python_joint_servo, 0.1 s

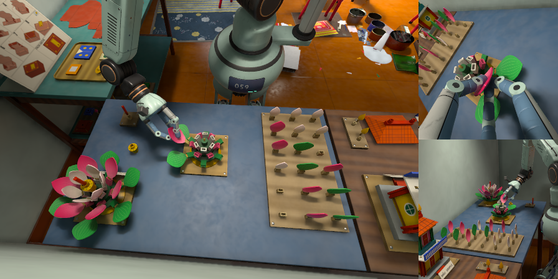R joints 55 45 107 62 67 -6, 365 -242 114, 48 63 -61, 6 -72 -69, 0, tips 0 -10 147, 3 4 145, -5 4 144. Torso joints 280. Base. Camera 687 -99 652, -50 -5 -86, -7 100 -1
arm.servo_j([0.962, 0.785, 1.866, 1.084, 1.175, -0.113])
arm.gripper.move(0.000)
arm.move_thumb(0.000, -0.010, 0.147)
arm.move_index(0.003, 0.004, 0.145)
arm.move_middle(-0.005, 0.004, 0.144)
torso.move(0.280)
base.move(0.000, 0.000, 0.000)

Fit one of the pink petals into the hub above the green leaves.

arm.servo_j([0.961, 0.818, 1.817, 1.044, 1.223, -0.095])
arm.move_thumb(0.000, -0.001, 0.142)
arm.move_index(-0.005, -0.003, 0.139)
arm.move_middle(0.002, -0.001, 0.140)
